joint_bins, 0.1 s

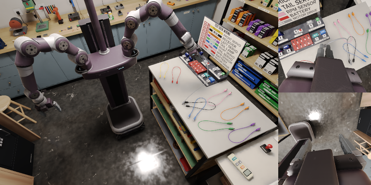R joints 60 27 29 102 0 23 -60, 238 -499 121, 0 0 -100, 0 -100 0, 94. L joints 54 17 30 93 -53 7 52, 353 620 251, 28 53 -80, 83 -55 -8, 10. Torso joints 774. Base. Camera 1008 -71 978, -60 18 -78, 38 92 -8

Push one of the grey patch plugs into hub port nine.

128 128 128 128 128 128 128 255 138 144 122 124 130 121 127 0 128 128 128 128
